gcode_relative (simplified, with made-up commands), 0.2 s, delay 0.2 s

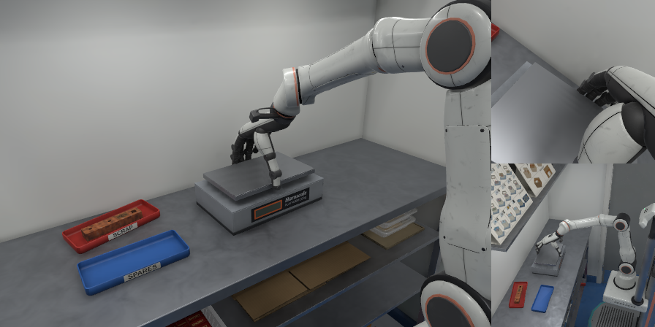R 666 43 102, -1 2 -100, 99 16 -1, 136, tips 22 -21 172, 30 160 169, 6 161 169, -18 161 167, -40 153 142. Base. Camera -151 450 531, 83 -38 -40, -43 -90 -3

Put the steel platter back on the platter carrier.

G91 G1 X-0.4 Y-0.1 Z-0.3
M100 (thumb) 1.4 -7.9 0.5
M100 (index) -0.1 6.9 -0.5
M100 (middle) -0.5 2.8 -0.5
M100 (ring) -0.8 3.3 -0.7
